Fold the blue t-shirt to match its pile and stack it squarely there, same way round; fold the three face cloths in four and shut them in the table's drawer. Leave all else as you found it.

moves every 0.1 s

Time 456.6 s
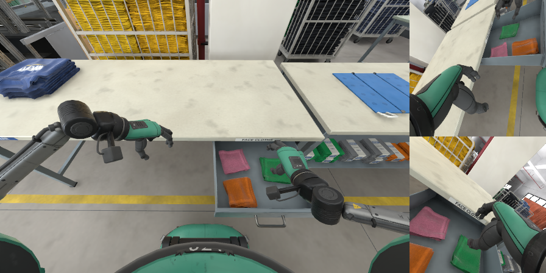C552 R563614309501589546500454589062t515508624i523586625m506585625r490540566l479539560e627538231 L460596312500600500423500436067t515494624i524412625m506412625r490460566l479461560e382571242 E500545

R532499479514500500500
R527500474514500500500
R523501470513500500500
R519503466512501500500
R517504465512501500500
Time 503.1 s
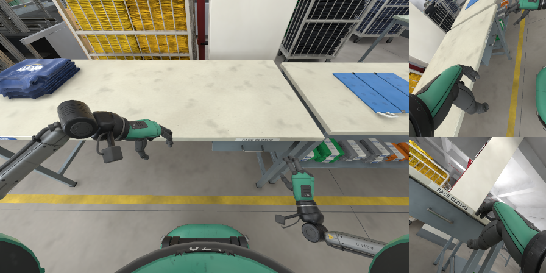C552 R582634310501552585501415552068t515505625i524588626m506588625r491540566l479539560e621561230 L460596312500600500423500436067t515494624i524412625m506412625r490460566l479461560e382571242 E500545

done
